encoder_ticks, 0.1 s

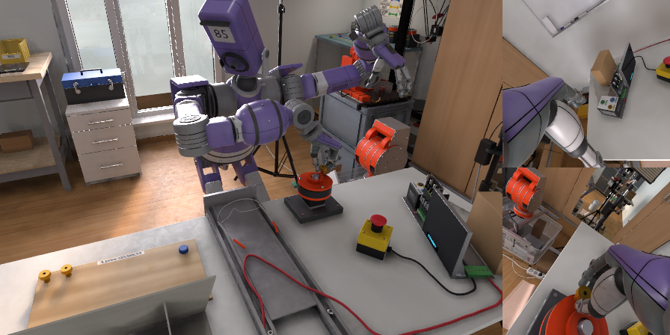R joints 130 19 -85 106 94 -58 4, 429 122 137, 0 0 -100, 10 99 0, 19, tips 15 30 125, 24 64 125, 6 64 125, -10 43 55. L joints 151 82 -61 119 89 -116 51, 379 372 335, 0 0 -100, -94 -34 0, 96, tips 15 12 123, 21 -106 124, 4 -106 125, -13 -107 122. Torso joints 295. Base. Camera 1212 -469 688, -79 35 -50, 41 91 -1
3527,2266,1076,3255,3119,1389,2090,19,15,30,125,24,64,125,6,64,125,-10,43,55,3771,2978,1356,3403,3064,733,2626,96,15,12,123,21,-106,124,4,-106,125,-13,-107,122,295,0,0,2048

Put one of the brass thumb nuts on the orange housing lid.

3607,2257,1007,3344,2932,1383,2527,4,17,44,121,23,59,124,5,57,122,-10,42,56,3772,2977,1357,3401,3063,731,2625,96,15,12,123,21,-106,124,4,-106,125,-13,-107,122,294,0,0,2048
